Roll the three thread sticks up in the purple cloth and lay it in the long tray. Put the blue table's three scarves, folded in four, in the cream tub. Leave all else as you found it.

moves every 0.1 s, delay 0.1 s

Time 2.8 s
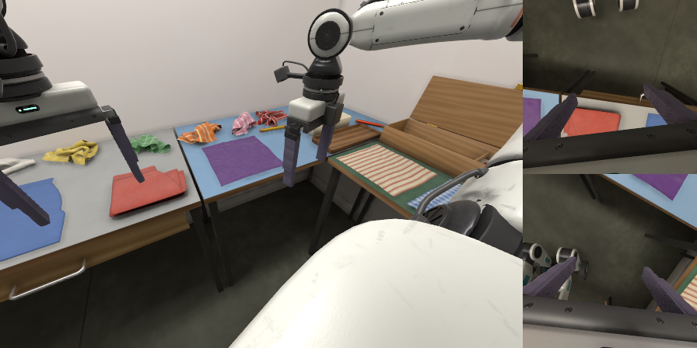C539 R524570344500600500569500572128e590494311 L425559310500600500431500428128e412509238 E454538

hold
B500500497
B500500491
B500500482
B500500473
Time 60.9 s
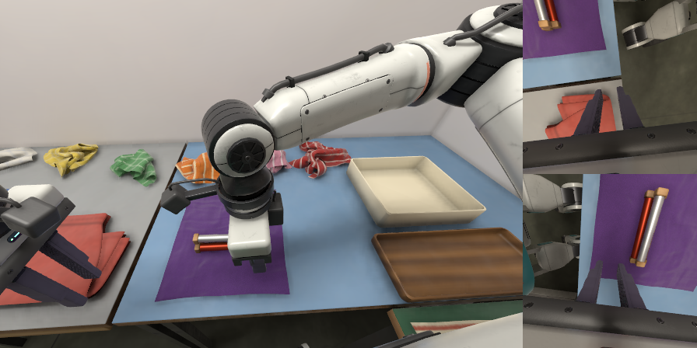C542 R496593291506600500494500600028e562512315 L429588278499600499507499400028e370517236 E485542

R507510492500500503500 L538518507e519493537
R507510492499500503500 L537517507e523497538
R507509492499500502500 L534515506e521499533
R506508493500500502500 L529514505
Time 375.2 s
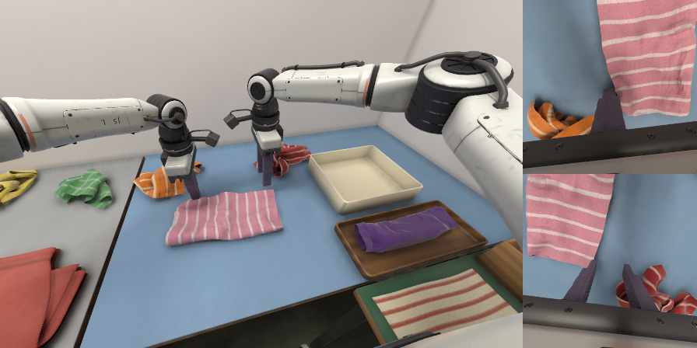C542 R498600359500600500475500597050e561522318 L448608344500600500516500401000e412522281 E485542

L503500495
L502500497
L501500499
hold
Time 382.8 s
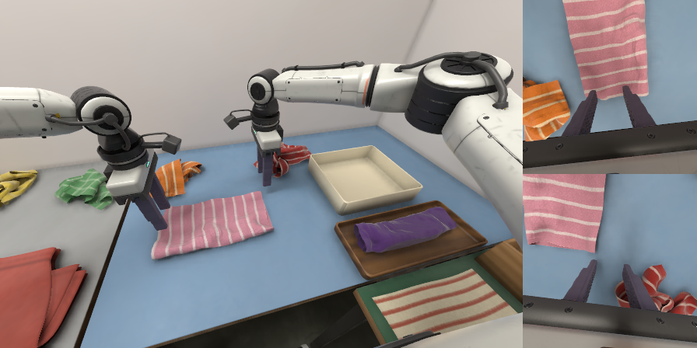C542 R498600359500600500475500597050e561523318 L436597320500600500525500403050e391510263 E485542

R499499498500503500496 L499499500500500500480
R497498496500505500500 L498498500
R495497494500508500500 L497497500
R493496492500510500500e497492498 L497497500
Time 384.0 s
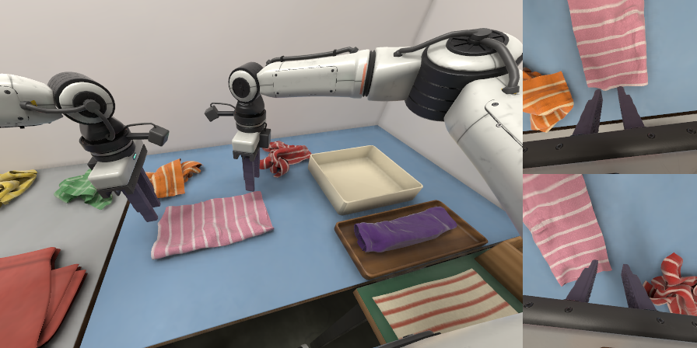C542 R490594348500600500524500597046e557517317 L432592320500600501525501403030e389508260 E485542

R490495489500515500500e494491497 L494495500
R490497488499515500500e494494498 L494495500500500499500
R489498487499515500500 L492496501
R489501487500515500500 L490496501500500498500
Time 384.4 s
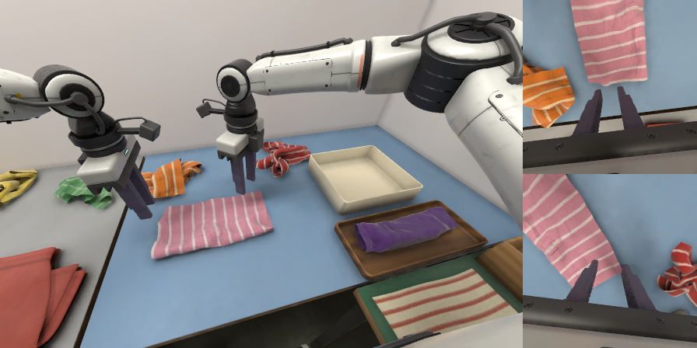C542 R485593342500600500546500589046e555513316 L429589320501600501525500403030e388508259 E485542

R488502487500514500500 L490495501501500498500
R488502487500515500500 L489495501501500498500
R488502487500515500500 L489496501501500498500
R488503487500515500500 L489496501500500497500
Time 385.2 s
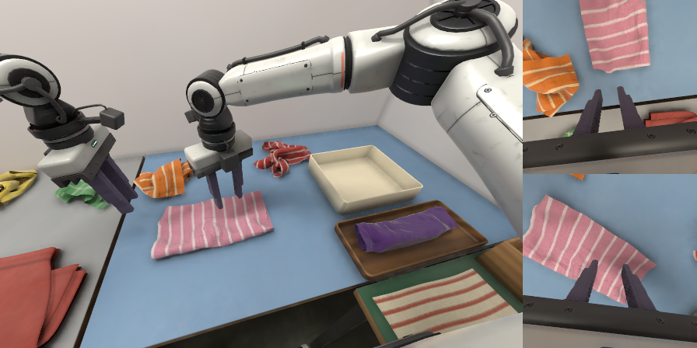C542 R474594330500600500582500557046e545510314 L419585321508600503525501403030e381510252 E485542

R488502487499515500500 L489495502500500498500
R489503487499514500500 L490495501500500498500
R489502488500513500500 L491496501501500498500
R490502490500511500500 L492497501501500498500
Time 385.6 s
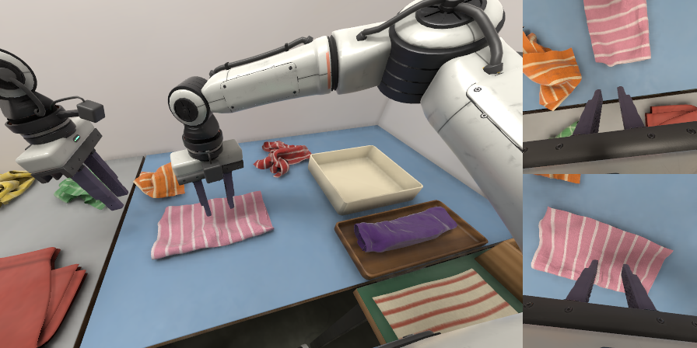C542 R469595324500600500593500537046e541509312 L414583322511599504524501403030e379511249 E485542

R493501493500509500500 L494498501
R496501495500506500500 L496499501500500499500
R498500497 L498499500
hold
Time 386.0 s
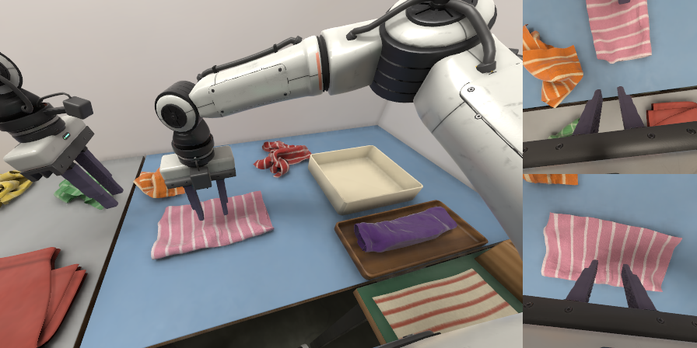C542 R467596322500600500596500528046e538508312 L413582322513599504525501403030e378512249 E485542

L500500500
hold
R500501500
R500506500500501501500
R499511500
R499512501500501500500e496503500
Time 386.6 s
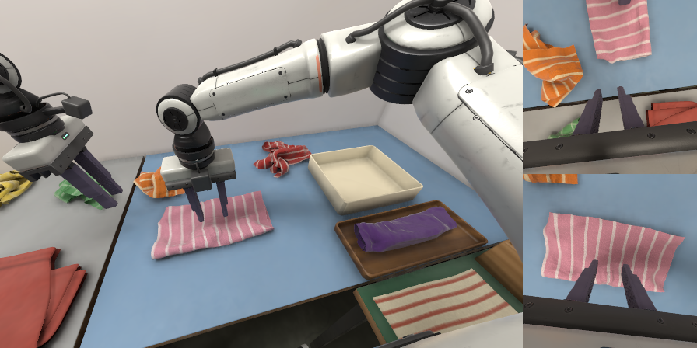C542 R467598321500600500596501527046e539509312 L413582322513599504525501403030e378512249 E485542

R498512500 Le502496500
R498512500
R499512500500501500500
R499507500
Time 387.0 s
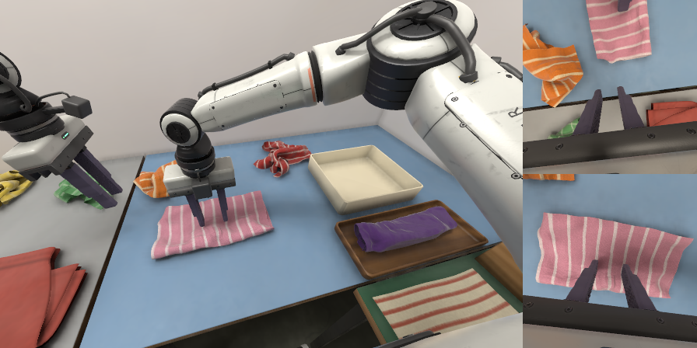C542 R466603322500600500596500526046e537511312 L412582322513599504525501403030e378510249 E485542

hold
R500500500
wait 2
R500502500
R500505500
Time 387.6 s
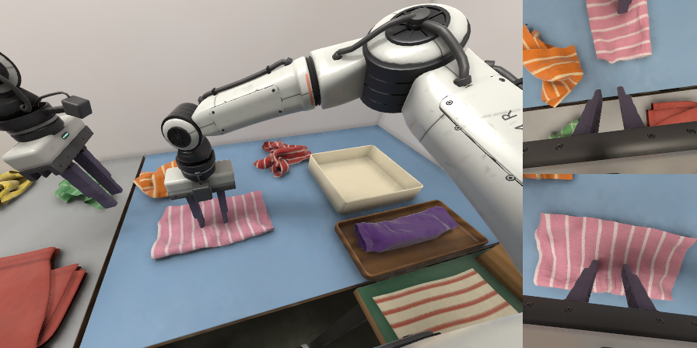C542 R466604322500600500597500526046e536512313 L413582322513599504525501403030e378510248 E485542

R500506500
R500506500
R500506500500499500500
R500506500
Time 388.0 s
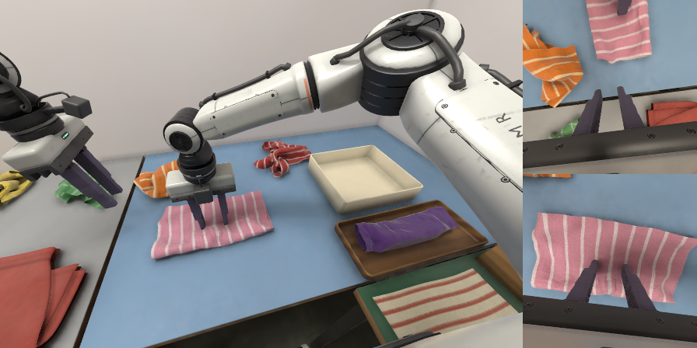C542 R466607321500600500597500526046e536514313 L413582322513599504525501403030e378510248 E485542

hold
hold
hold
R500501500
R500503500
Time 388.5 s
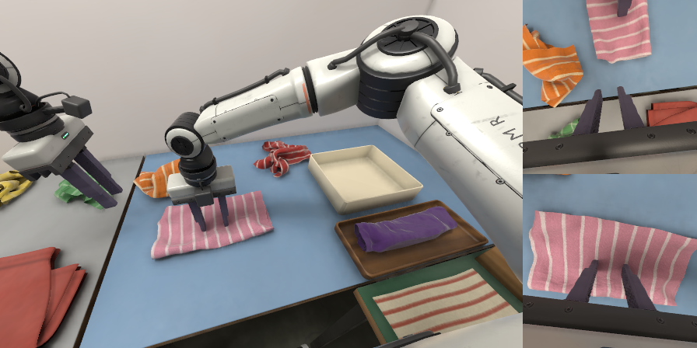C542 R466608321500600500596500527046e536514313 L413582322513599504525501403030e378510248 E485542

R500504500
R501504500
hold
hold
R500504500500500500497
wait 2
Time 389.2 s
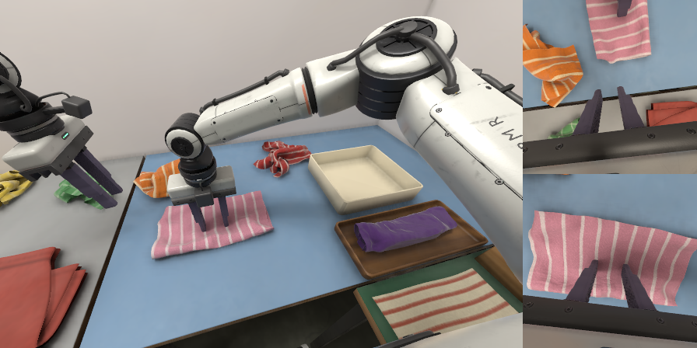C542 R466608322500600500596500527046e535514313 L413582322513599504525501403030e378510249 E485542

hold
R501503500500500500497
hold
R500503500500500500497
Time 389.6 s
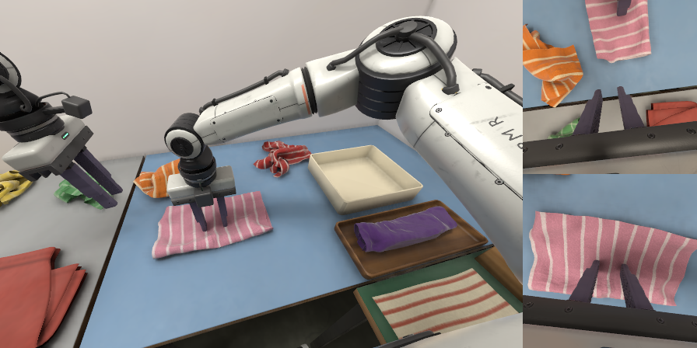C542 R466608322500600500596500527041e536514313 L413582322513599504525501403030e378510249 E485542

R500504500
R501504500500500500497
hold
R500503500500500500497
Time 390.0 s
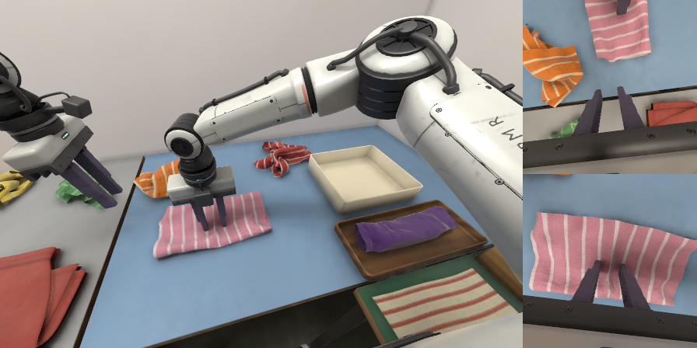C542 R466608322500600501596500527036e536514313 L413582322513599504525501403030e378510249 E485542

hold
R500504499499500500497
hold
R501503500500500500497
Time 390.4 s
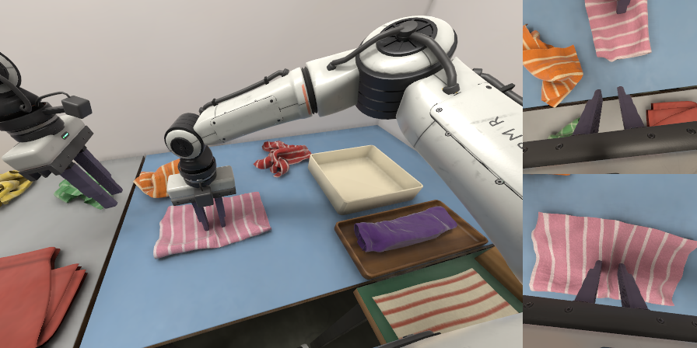C542 R466608322500600500596500527031e536514313 L413582322513599504525501403030e378510249 E485542

hold
R500504499500500500497
hold
R500504499500500500497
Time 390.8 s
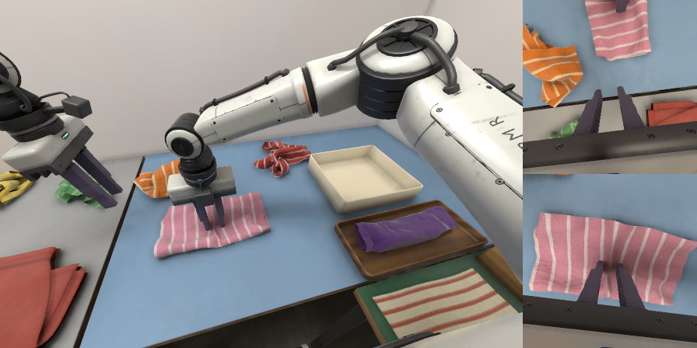C542 R466608322500600501596500527026e536514313 L413582322513599504525501403030e378510249 E485542

hold
R501503500499500500497
hold
R500504500500500500497
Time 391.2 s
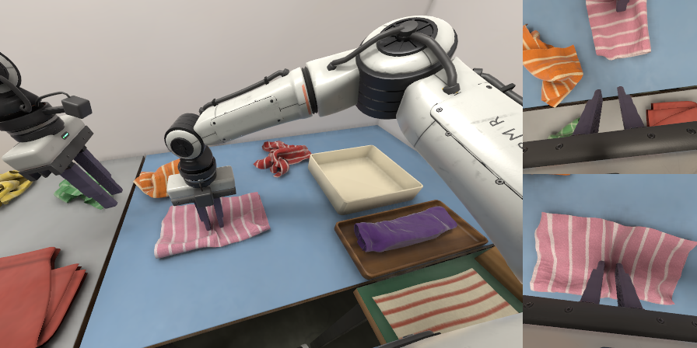C542 R466608322500600500596500527021e536514313 L413582322513599504525501403030e378510249 E485542

hold
R500504499500500500497
hold
R501503499500500500497
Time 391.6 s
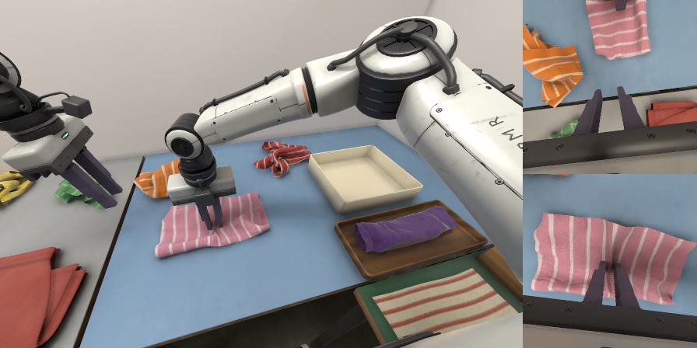C542 R466608322500600501596500526016e536514313 L413582322513599504525501403030e378510249 E485542

hold
R500504500499500500497
hold
R500504499500500500497
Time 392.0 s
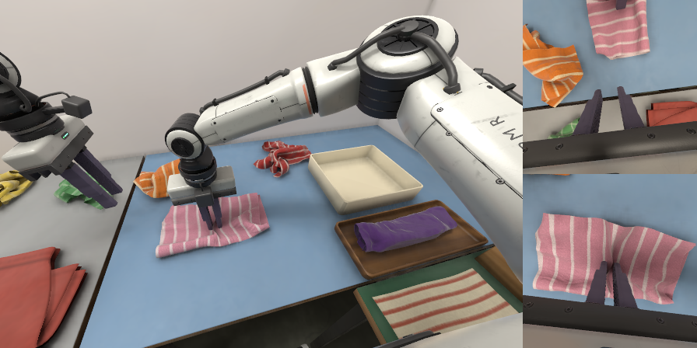C542 R466608322500600500596500526012e536515313 L412582322513599504525501403030e378510249 E485542

hold
R500503499500500500497
hold
hold
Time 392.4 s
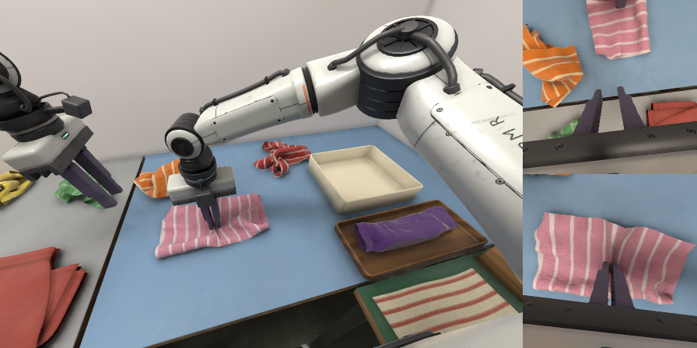C542 R466608322500600501596500526006e536514313 L413582322513599504525501403030e378510249 E485542

hold
R500504500
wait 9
R501498499500500500490
R501493499
R500485500
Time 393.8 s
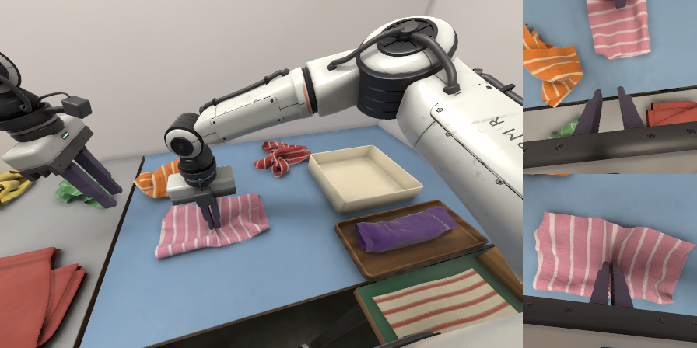C542 R466608322500600501596500526004e536514313 L413582322513599504525501403030e378510249 E485542

R500477500
R500472500
R500469500499500500500e504485495
R502469501e505484495
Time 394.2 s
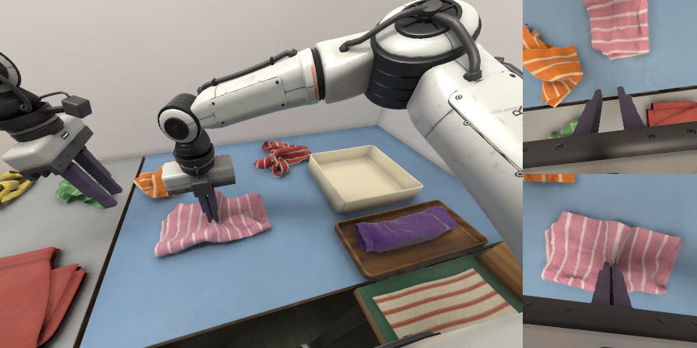C542 R466597321500600500596500526002e538508311 L413582322513599504525501403030e378510248 E485542

R504469502
R508471503
R512472505
R514472507
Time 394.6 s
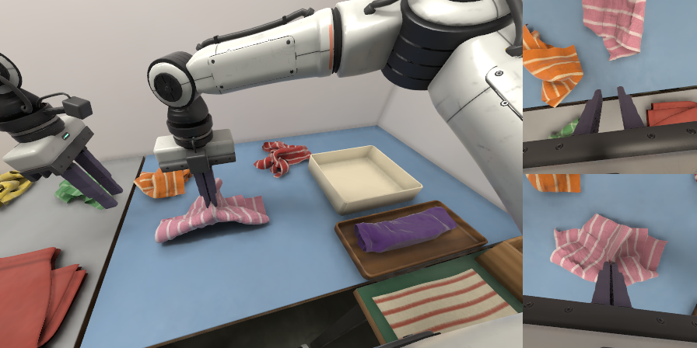C542 R468585322500600500597500526002e541504310 L413582322513599504524501403030e378511249 E485542

R515474507
R514476506e512489495
R512480505e510490495
R509484504
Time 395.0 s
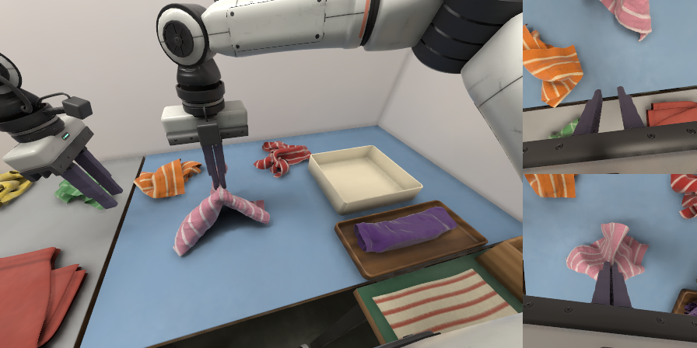C542 R474573325499600500596501526002e548499309 L413582322513599504525501403030e378511248 E485542

R506489503
R503495502
hold
hold
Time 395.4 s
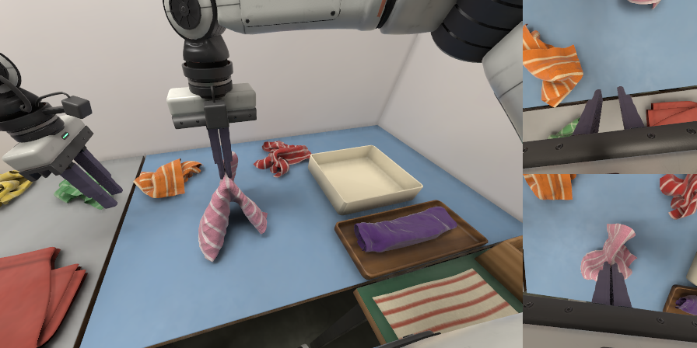C542 R477568327500600500597500526002e550497308 L413582322513599504525501403030e378510248 E485542

hold
hold
hold
hold
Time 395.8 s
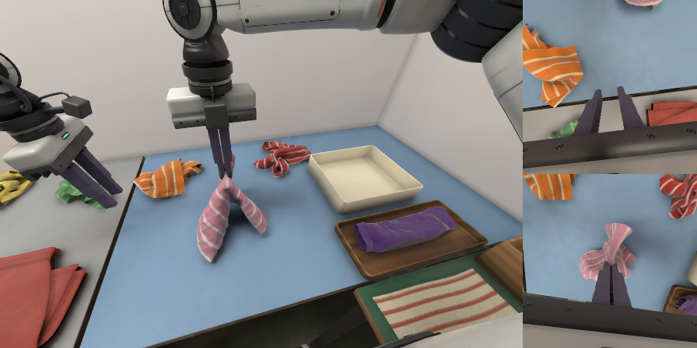C542 R477568327500600500597500526002e550497308 L413582322513599504525501403030e378510248 E485542

hold
hold
hold
hold
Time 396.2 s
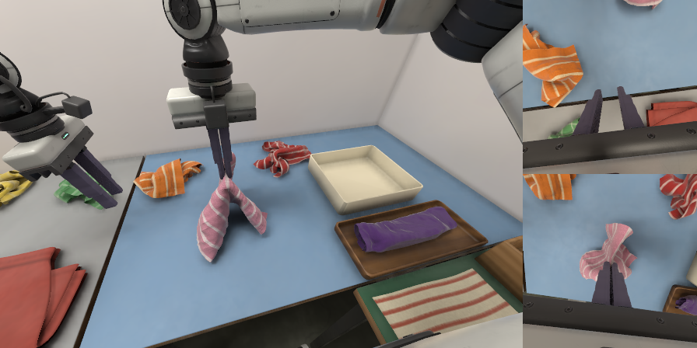C542 R477568327500600500596500526002e550497308 L413582322513599504525501403030e378510248 E485542

hold
R498500504
R496500509
R493500515
R490500519
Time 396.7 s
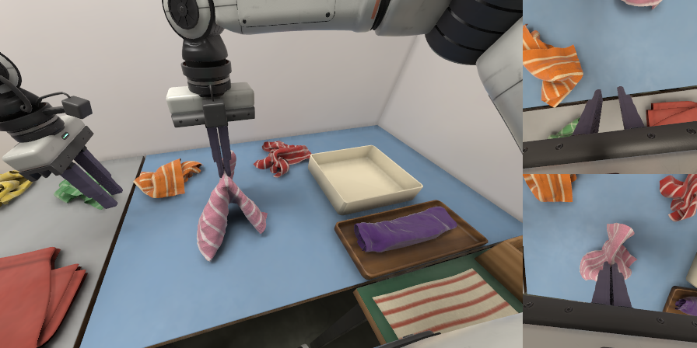C542 R476568329500600499597500526002e547499309 L413582322513599504525501403030e378510248 E485542

R489504518
R490509514501499500500
R493516505
R495522496e498504502
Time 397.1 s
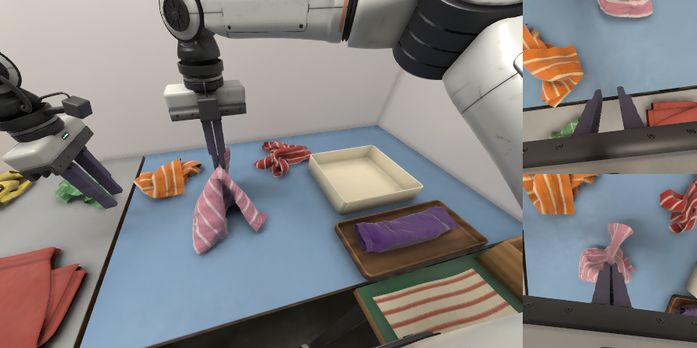C542 R472570336500600499596500527002e542502310 L413582322513599504525501403030e378510248 E485542

R498526491e501503502
R500527488
R502528486
R503527485
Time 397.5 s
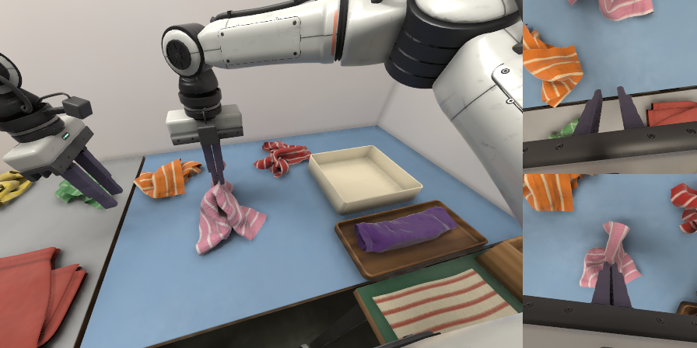C542 R471583332500600500596500527002e543505311 L413582322513599504525501403030e378511248 E485542

R503527486
R503527486
R503526485e501505502
R503525485e500505502
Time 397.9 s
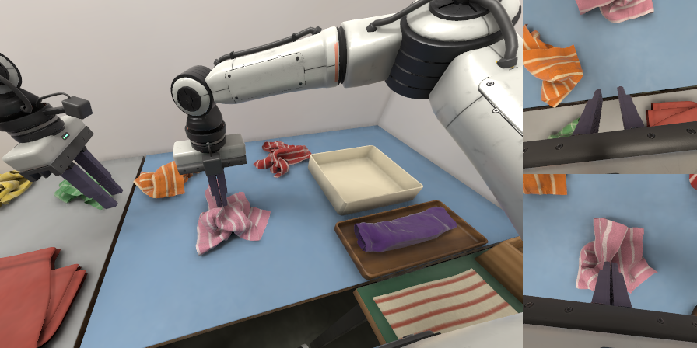C542 R472593326500600500596500527002e544508313 L413582322513599504525501403030e378511248 E485542

R503523486e500505502
R504520487
R503515490
R501510494
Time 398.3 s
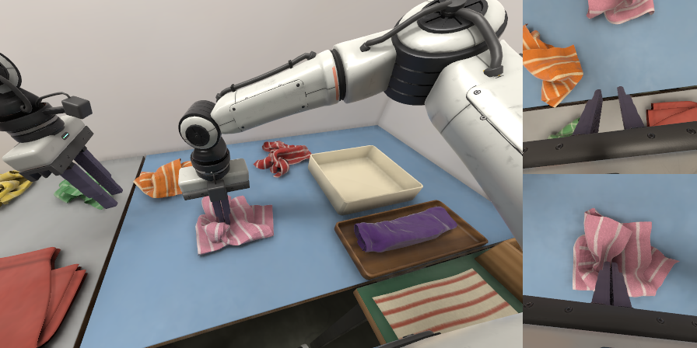C542 R474604320500600500596500527002e544510314 L413582322513599504525501403030e378510248 E485542

R501505497
hold
hold
hold
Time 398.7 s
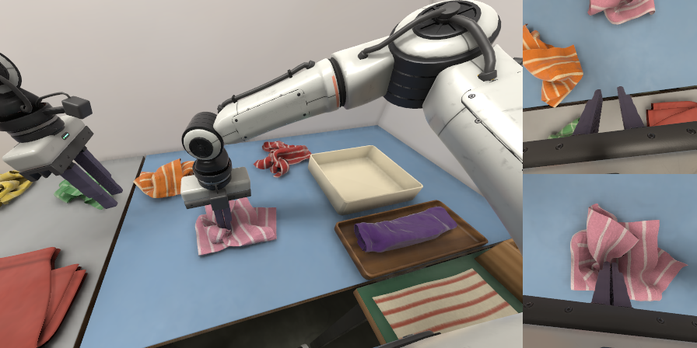C542 R474606318500600500596500527002e544511314 L413582322513599504525501403030e378510248 E485542

hold
R500499500500501500522
hold
R500499500
R500498500
hold
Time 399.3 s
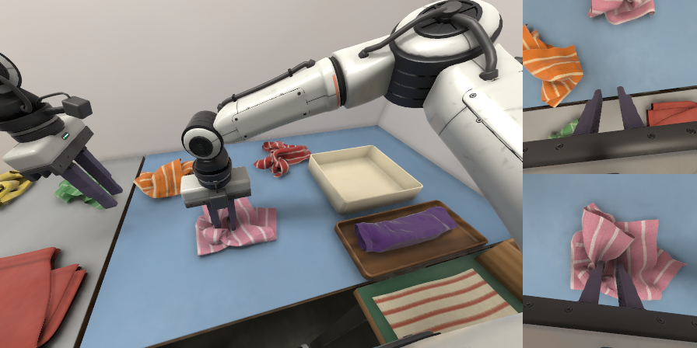C542 R474606318500600500597500526024e544511314 L413582322513599504525501403030e378510248 E485542

R500498500
hold
hold
hold
R500494500500500500504
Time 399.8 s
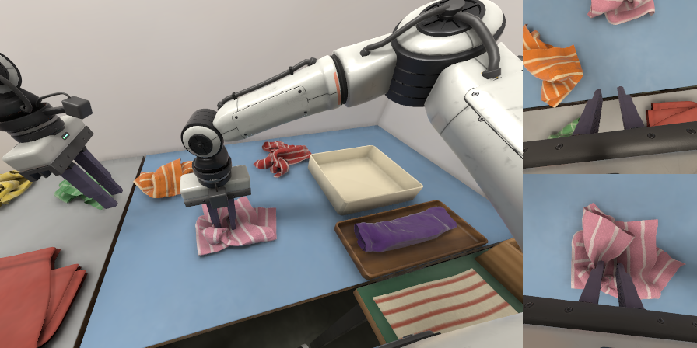C542 R474605318500600500596500526024e544511314 L413582322513599504525501403030e378510249 E485542

R500487500
R501480501
R503476502500499500500
R509476505499496499500e510488496
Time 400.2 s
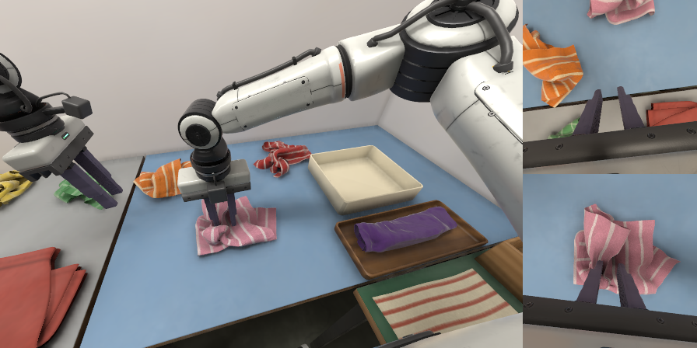C542 R474598318500600500596500526028e546507313 L413582322513599504525501403030e378510249 E485542

R516480510499493499500
R522488514500490500500
R527493517500487500500
R529495518500486500500
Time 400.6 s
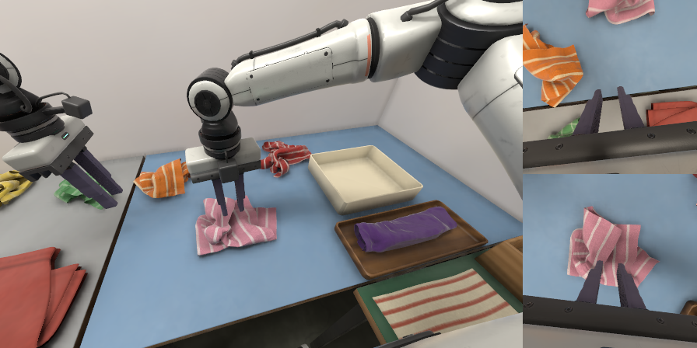C542 R482591323500600500592500539028e556505313 L413582322513599504525501403030e378510248 E485542

R529496518500486500500
R529496518500486500500e525501498
R529496518500487499500
R526495516500488499500
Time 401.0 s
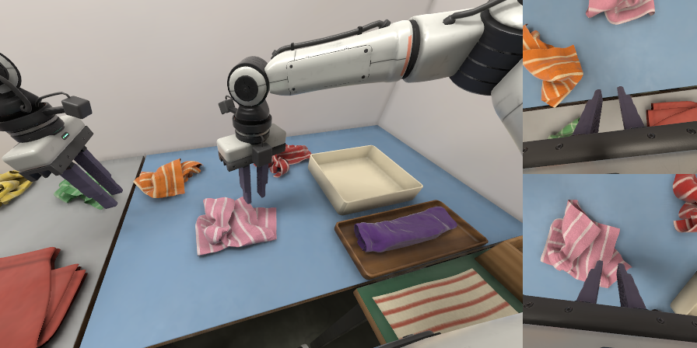C542 R494589331500600499583501555028e565507313 L413582322513599504525501403030e378510248 E485542

R522497514500490500500
R517498510500492500500
R512498507501495499500
R505499504501497499500
